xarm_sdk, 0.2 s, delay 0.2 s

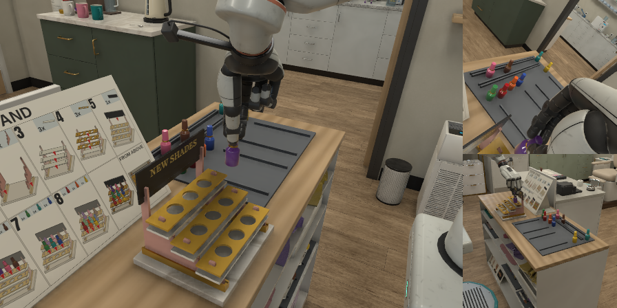R 559 98 207, 3 0 -100, 34 -94 1, 6, tips 21 51 176, 34 78 178, 9 80 178, -14 61 79, -31 60 72. Base. Camera 299 673 509, 36 -79 -49, -90 -44 4
arm.set_servo_cartesian([559.1, 97.9, 207.5, 179.2, -1.6, 19.7])
arm.set_gripper_position(38)
arm.move_thumb(21.1, 51.3, 176.1)
arm.move_index(33.5, 77.6, 177.9)
arm.move_middle(9.0, 79.9, 177.8)
arm.move_ring(-14.2, 60.7, 79.4)
arm.move_little(-31.2, 59.7, 72.0)
base.move(0.0, 0.0, 0.0)

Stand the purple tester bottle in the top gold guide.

arm.set_servo_cartesian([573.4, 196.0, 209.8, 180.3, -0.3, 4.0])
arm.set_gripper_position(0)
arm.move_thumb(22.1, 61.2, 173.3)
arm.move_index(32.9, 71.9, 176.1)
arm.move_middle(8.7, 75.1, 175.8)
arm.move_ring(-14.8, 60.5, 79.6)
arm.move_little(-30.3, 59.0, 72.8)
base.move(-0.1, -0.1, 0.0)
